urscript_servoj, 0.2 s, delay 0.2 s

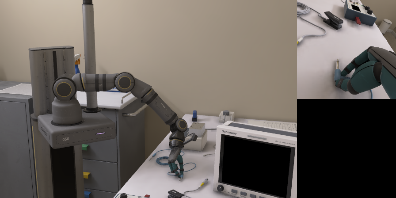R joints -66 79 -8 59 -38 60 167, 414 379 12, 38 18 -91, 35 -94 -4, 1, tips 13 29 104, 14 49 106, 5 37 59. Torso joints 595. Camera 1774 -449 739, -87 43 -24, 45 89 -1
servoj([-1.1565, 1.3714, -0.1394, 1.0245, -0.6633, 1.0492, 2.9116])
rq_move(252)
set_thumb([0.013, 0.029, 0.104])
set_index([0.014, 0.049, 0.106])
set_middle([0.005, 0.037, 0.059])
set_torso([0.595])

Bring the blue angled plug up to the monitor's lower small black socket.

servoj([-1.1662, 1.2677, -0.1464, 1.1192, -0.6616, 1.0464, 2.9051])
rq_move(254)
set_thumb([0.014, 0.034, 0.103])
set_index([0.014, 0.044, 0.104])
set_middle([0.005, 0.037, 0.056])
